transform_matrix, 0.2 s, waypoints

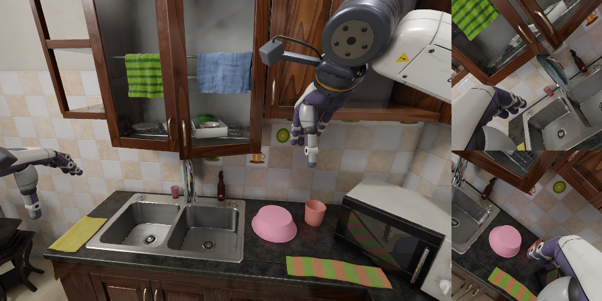R 540 -108 1494, 0 0 -100, 100 0 0, 96, tips 15 -12 123, 21 106 124, 4 106 125, -13 107 122, -28 104 102. L 485 406 1402, 31 0 -95, -95 0 -31, 96, tips 15 12 123, 21 -106 124, 4 -106 125, -13 -107 122, -28 -104 102. Base. Head 6 21. Camera 142 9 1636, 93 9 -35, 10 -100 0
right matrix: 0.000 1.000 0.000 0.540 1.000 0.000 0.001 -0.108 0.001 0.000 -1.000 1.494; gripper: 0.096; thumb: 0.015 -0.012 0.123; index: 0.021 0.106 0.124; middle: 0.004 0.106 0.125; ring: -0.013 0.107 0.122; little: -0.028 0.104 0.102
left matrix: -0.005 -0.952 0.306 0.485 -1.000 0.005 -0.001 0.406 -0.001 -0.306 -0.952 1.402; gripper: 0.096; thumb: 0.015 0.012 0.123; index: 0.021 -0.106 0.124; middle: 0.004 -0.106 0.125; ring: -0.013 -0.107 0.122; little: -0.028 -0.104 0.102
base: 0.000 0.000 0.000
head: 0.098 0.361

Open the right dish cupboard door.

right matrix: 0.000 1.000 0.000 0.540 1.000 0.000 0.000 -0.108 0.000 0.000 -1.000 1.494
left matrix: 0.001 -0.908 0.419 0.483 -1.000 0.000 0.004 0.423 -0.004 -0.419 -0.908 1.348
head: 0.095 0.358
